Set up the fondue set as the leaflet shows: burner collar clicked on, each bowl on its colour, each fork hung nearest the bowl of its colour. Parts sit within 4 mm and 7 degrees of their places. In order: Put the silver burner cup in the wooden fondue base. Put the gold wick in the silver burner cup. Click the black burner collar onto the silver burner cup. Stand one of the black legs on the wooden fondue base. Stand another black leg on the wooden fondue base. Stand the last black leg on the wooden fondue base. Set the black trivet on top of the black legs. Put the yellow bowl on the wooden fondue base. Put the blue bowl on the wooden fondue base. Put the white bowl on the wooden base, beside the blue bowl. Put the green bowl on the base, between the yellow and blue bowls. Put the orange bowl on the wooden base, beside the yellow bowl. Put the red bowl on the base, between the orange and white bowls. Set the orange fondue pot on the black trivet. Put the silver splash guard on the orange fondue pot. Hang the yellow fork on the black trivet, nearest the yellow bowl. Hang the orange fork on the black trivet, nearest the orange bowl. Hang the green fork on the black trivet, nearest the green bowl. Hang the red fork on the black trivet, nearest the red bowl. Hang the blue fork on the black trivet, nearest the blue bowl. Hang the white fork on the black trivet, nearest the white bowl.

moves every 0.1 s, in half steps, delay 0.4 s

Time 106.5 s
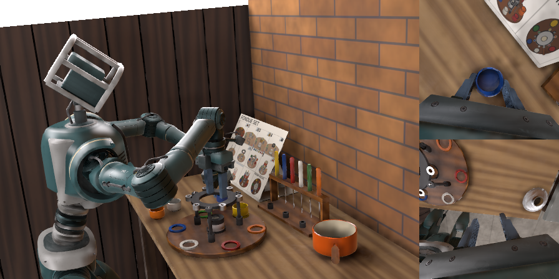C514 R495624592500600500564500423046e461591529 L498680733519593532586500450056e430608758

L411474459498518500500
L416482445500518500500
L425490431500518502500e505494497
L431496419500518502500e526496486
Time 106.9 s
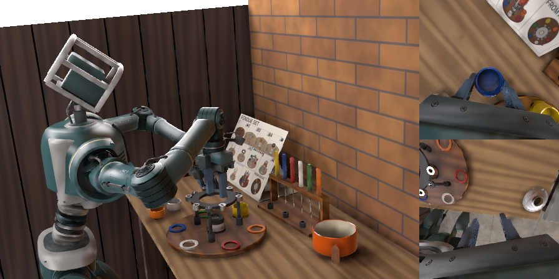C514 R494624592500600500564500423046e461591529 L481671729523593530580499441056e419603766

L437500410500518502500e543504474
L444500406500520500500e557508461
L458500403498520500500
L474500401498518500500
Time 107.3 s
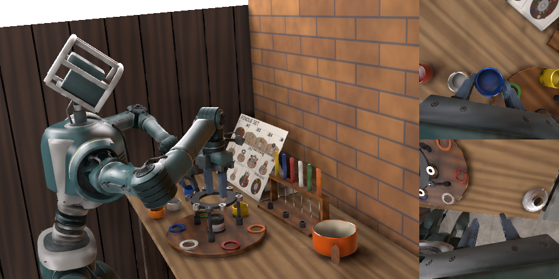C514 R494624592500600500564500423046e461591529 L465668715526593527572500430056e418602766

L491500395500518500500
L503502395500518500500
L510510408500516500500
L509518430498512500500
